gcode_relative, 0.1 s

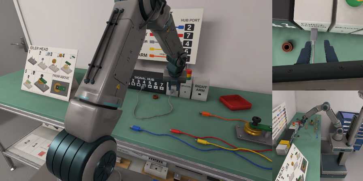R 672 -121 77, 44 4 -90, 9 -100 0, 29. Base. Camera -127 -187 468, 84 30 -46, 32 -95 -2

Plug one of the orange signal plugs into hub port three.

G91 G1 X-2.8 Y-5.4 Z0.3 A0.0 B0.1 C4.1 S28.9
